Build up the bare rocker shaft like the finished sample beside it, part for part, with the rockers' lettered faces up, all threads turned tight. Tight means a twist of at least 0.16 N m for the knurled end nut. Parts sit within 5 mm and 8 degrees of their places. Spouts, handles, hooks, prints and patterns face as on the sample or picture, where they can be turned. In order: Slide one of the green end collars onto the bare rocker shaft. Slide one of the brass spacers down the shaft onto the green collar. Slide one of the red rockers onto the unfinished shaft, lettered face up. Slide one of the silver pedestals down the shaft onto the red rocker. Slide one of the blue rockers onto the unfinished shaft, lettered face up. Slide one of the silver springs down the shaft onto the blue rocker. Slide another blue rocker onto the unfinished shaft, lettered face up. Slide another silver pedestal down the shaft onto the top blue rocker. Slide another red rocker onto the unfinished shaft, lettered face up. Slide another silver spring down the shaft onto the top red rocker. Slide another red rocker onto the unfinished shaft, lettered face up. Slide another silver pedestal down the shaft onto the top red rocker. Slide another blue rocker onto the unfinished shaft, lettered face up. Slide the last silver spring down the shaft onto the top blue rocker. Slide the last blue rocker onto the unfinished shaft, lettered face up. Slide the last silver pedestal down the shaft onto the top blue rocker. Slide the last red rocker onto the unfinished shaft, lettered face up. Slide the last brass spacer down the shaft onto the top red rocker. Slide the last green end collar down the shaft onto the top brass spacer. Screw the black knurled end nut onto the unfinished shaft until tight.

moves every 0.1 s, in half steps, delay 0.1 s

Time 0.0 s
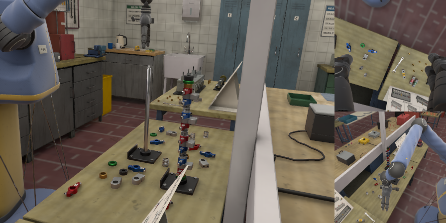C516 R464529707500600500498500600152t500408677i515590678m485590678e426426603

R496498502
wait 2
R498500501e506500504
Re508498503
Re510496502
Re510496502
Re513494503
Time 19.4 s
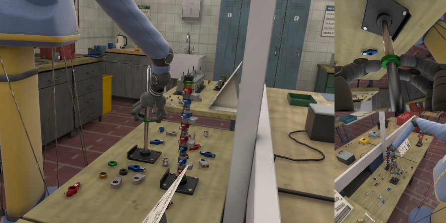C516 R480609577479584549402484485027t500472658i515525660m485520659e435462481

R496616502
R496596505e509576527
R496576505e498572519
R495548503
R496524505t500503499i500495498
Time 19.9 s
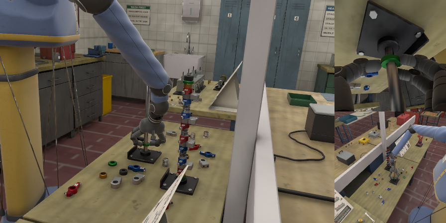C516 R480637577479584549402484486028t500472659i515525660m485520659e439481489

R496508505t500501500i500498500
Rt500499500i500501500m500501500
R497498504t500498500i500502500m500503500
Rt500497500i500504500m500504500
Rt500496500i500505500m500505500
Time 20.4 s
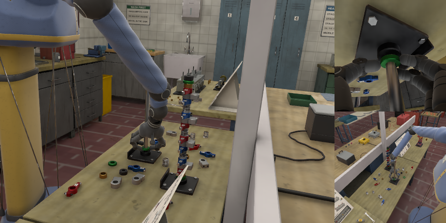C516 R480640577479585549402484486029t500471659i515526660m485520659e439483490

Rt500493500i500508500m500511501
Rt500496500i500505500
Ri500502500m500507501
hold
hold
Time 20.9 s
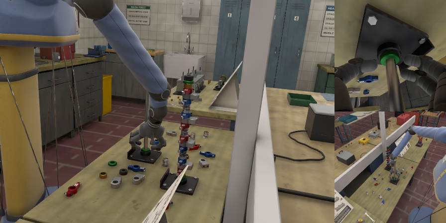C516 R480640578479585549402484486046t500464659i515534660m485532660e440483490

R499480485497500499500m500501500
R502464463494500496500
R517456437486500494500
R533460427478500491500t500501500
R545470448478500491500
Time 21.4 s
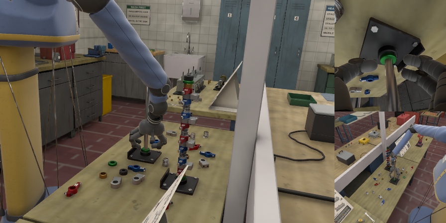C516 R481635570482588545402486487046t500464659i515533660m485533660e437478486

R550482475480500492500e530478519
R534490496
hold
hold
hold
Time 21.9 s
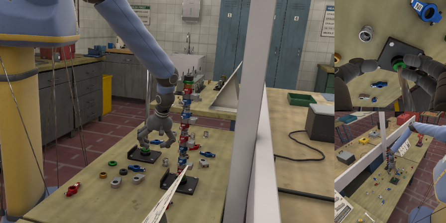C516 R491631562486593533401490489046t500465659i515533660m485533660e440472487

R498498501
hold
Rt500498503i500502503m500503503
R499496503t500486512i500514512m500515512
Rt500466519i500535518m500535519
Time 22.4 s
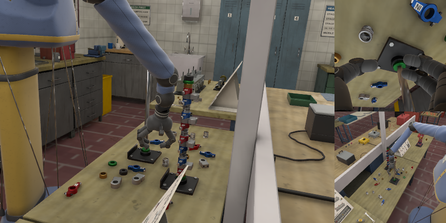C516 R491631562486593533401490489047t500465659i515534661m485534661e440472487

Rt500458515i500543515m500542515
Rt500463506i500536506m500535506
Rt500479500
Rt500487498i500511499m500512499
Ri500506499m500507499
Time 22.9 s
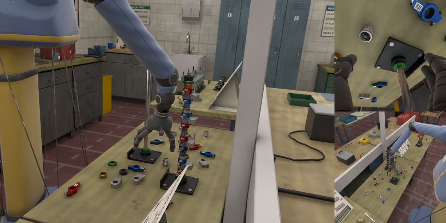C516 R491631562486593533401490489143t500417679i515583680m485582679e440472487

hold
R508496503495500498500t500511500i500491500m500491500
R527494504489500497500t500512500i500489500m500488500
R553492511483498493500t500510499i500490499m500490499
R576492522477500489500t500508499i500491499m500490499
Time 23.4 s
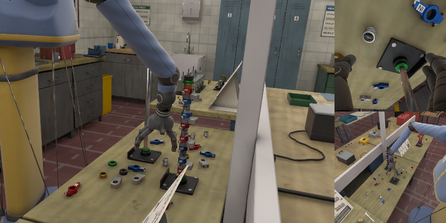C516 R493631562488595530401490489141t500418678i515582679m485582679e442472489

R590494535471500488500t500507499i500490499m500489499
R597496545469500487500t500506500i500489500m500488500
R597500554471500488500t500506500i500488500m500488500e573526595
R590506557477500489500t500507500i500488500m500487500e564536595
R569514552483500493500t500508500i500488500m500488500e553532587
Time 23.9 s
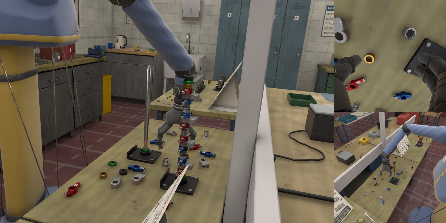C516 R517631571497600507401498490115t500428677i515566678m485565678e459473508

R549520543t500508500i500488500m500488500e541526571
R526518525t500508500i500488500m500488500e523520545
Rt500509500i500488500m500488500e507514519
Rt500509500i500488500m500488500
Rt500510500i500488500m500488500
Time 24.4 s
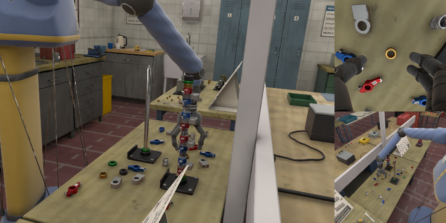C516 R529635579499600500400499490087t500439677i515549678m485548678e468478522

Rt500510500i500488500m500488500
Rt500512500i500495500m500495500
Rt500512500i500495500m500495500
Rt500512500i500496500
R498508501t500501500i500499500m500499500
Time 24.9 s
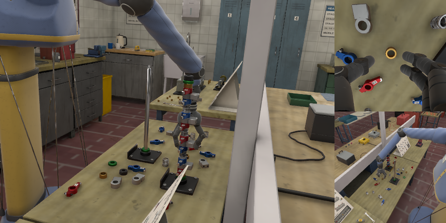C516 R529635579500600500400500490054t500457677i515534678m485533678e468478522

R496526502t500503499i500496499m500496499
R496538502t500504500i500499500m500499500
R498538501
R498528501t500504500
R496518502i500498500m500499500
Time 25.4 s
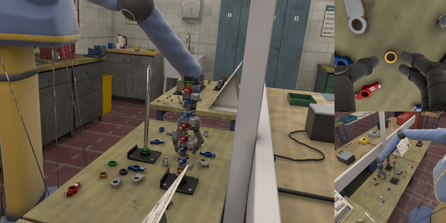C516 R529642579500600500400500490042t500465677i515531678m485530678e468483525

R496508502t500504499i500496499m500496499
Rt500501500i500501500m500501500
Ri500501500
Rt500503501i500497501m500497501
Rt500511500i500489500m500489500
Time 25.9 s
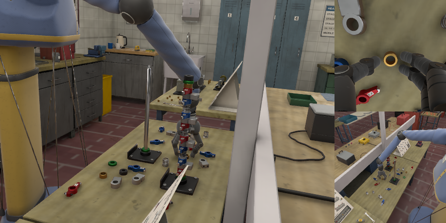C516 R528645579500600500400500490039t500468676i515530678m485530678e468485526

Rt500512500i500488500m500488500
Rt500512500i500488500m500488500
R498498501t500501499i500499499m500500499
Rt500503498i500496498m500501499
Rt500506496i500494496m500500498
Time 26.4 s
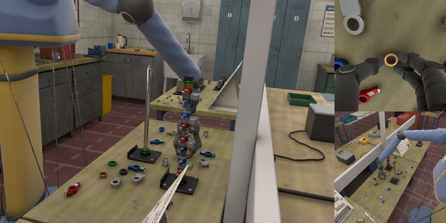C516 R528645579500600500400500490021t500477677i515522679m485518678e468485526

Ri500494498
Rt500507498i500492498m500496499
Rm500497500
hold
Rm500499500
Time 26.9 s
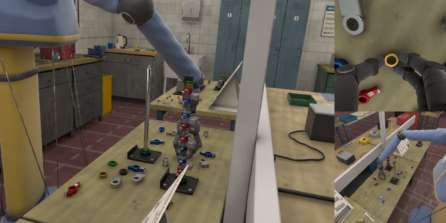C516 R528645579500600500400500490019t500478676i515522678m485516676e468485526

hold
R498496501
R498488501
R498478501
R495462503t500507498i500490497m500499500
R485444505
R472418507e495448469
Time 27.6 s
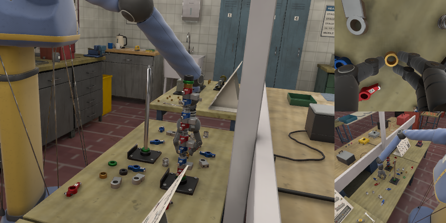C516 R528641579500600500400500490018t500478676i515523678m485516677e468483524

R463396512
R456382516
R449378519
R446376523
R447378527e484436468
